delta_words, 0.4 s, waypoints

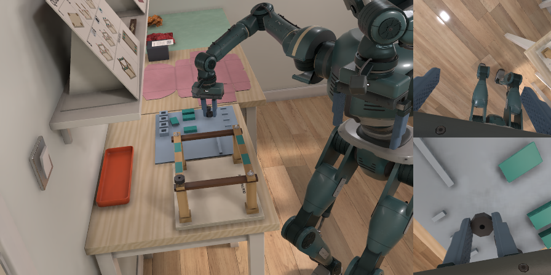R -51 785 1374, 0 100 -1, -97 0 26, 27. L 267 442 667, 0 100 0, -65 0 76, 110. Base. Camera 840, -4 55 84, 100 8 0

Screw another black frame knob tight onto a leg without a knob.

R right 28 up 87 near 130 ccw 28 close 27 L right 0 B500500500
